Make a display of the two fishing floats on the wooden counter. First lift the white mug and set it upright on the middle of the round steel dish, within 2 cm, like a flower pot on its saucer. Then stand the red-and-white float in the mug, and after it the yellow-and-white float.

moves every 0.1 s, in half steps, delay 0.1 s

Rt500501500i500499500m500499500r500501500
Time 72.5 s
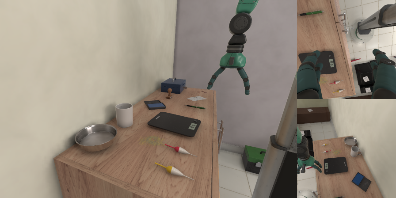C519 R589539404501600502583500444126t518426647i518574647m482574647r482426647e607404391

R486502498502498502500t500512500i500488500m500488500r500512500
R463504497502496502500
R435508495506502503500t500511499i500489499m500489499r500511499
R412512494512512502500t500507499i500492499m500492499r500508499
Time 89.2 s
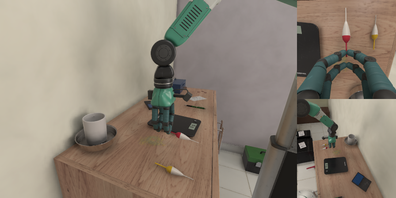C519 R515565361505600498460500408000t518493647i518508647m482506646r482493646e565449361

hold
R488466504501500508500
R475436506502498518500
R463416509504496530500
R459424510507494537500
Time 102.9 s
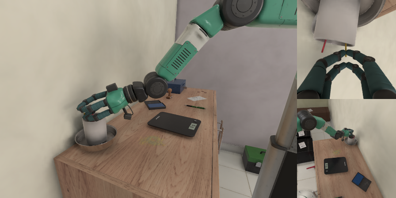C519 R448550360407535492514517403000t518492647i518506648m482505647r482493646e560474363

R500500500
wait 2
Rt500503499i500496499m500497499r500503499
Rt500499500i500499500m500499500r500501500
Rt500498500i500502500m500502500r500498500
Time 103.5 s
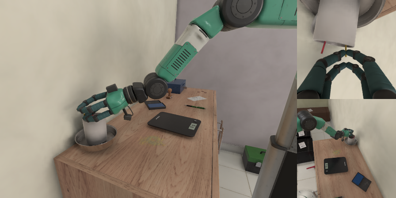C519 R448550360407535492514517403000t518492647i518507648m482505647r482493646e560474363

Rt500496500i500504500m500504500r500496500
Rt500490500i500513499m500512500r500490500
Rt500490500m500512500
Rt500494499i500509499
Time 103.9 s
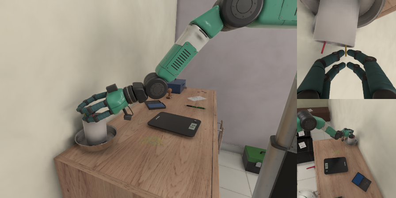C519 R448550360407535492514517403008t518487647i518511648m482509647r482489647e560474363

Ri500503499r500496500
hold
hold
R512492500
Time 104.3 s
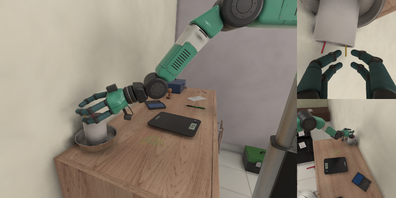C519 R448550360407535492514517403022t518481646i518519646m482518647r482481647e560474363

R535480501
R561464504
R582452507
R590448508
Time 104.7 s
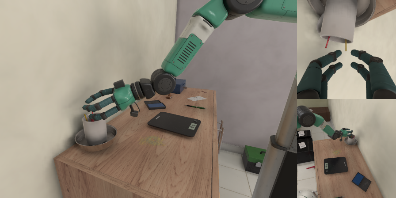C519 R456545361406535492514517403022t518481646i518519646m482519647r482481647e561466363

R590450508
R582456507
R567464505
R547476504
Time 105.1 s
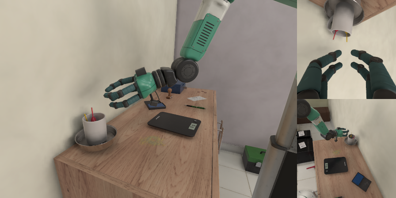C519 R473536362406535493514517403022t518481646i518519646m482519647r482481647e566449365

hold
R506498501
hold
hold
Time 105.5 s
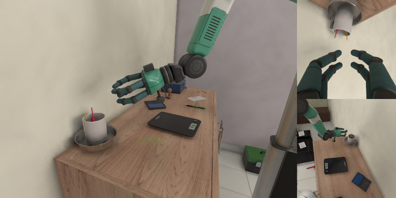C519 R477534363407535492514517403022t518481646i518519646m482519647r482481647e568443365

hold
hold
hold
hold
